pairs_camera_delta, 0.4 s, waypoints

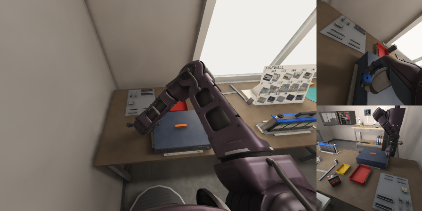R -41 130 637, 1 68 74, 34 -69 64, 18, tips 13 22 104, 20 54 106, 5 53 105, -8 34 52, -17 33 47. Base. Head -12 48. Camera 662, 0 -67 -74

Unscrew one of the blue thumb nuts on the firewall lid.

position x=-1 y=+1 z=-1 rotation rx=-0.1 ry=-35.1 rz=-37.6 grip=-15 thumb thumb_x=+1 thumb_y=+13 thumb_z=-3 index index_x=-2 index_y=-10 index_z=-3 middle middle_x=-1 middle_y=-6 middle_z=-2 ring ring_x=+0 ring_y=+0 ring_z=-3 little little_x=+0 little_y=+0 little_z=-2 | base forward=+0 left=+0 turn_left=+0.0 | head pan=+0.0 tilt=+0.1
